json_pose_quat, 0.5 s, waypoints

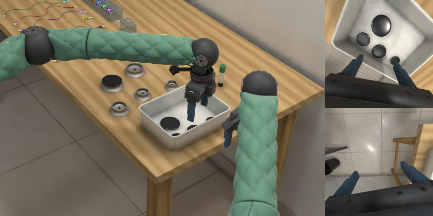R 736 -502 184, 0 0 -100, 0 100 0, 110. L 880 -240 96, 0 0 -100, 98 18 0, 80. Camera -206 -969 1150, 61 49 -63, 65 -76 4
{"right": {"position": [0.736, -0.502, 0.184], "rotation": [0.001, 0.000, -1.000, -0.001], "gripper": 0.110}, "left": {"position": [0.880, -0.240, 0.096], "rotation": [0.000, 0.641, 0.767, 0.000], "gripper": 0.080}}

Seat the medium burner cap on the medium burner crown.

{"right": {"rotation": [0.001, 0.000, -1.000, 0.000]}, "left": {"position": [0.881, -0.238, 0.017], "gripper": 0.063}}
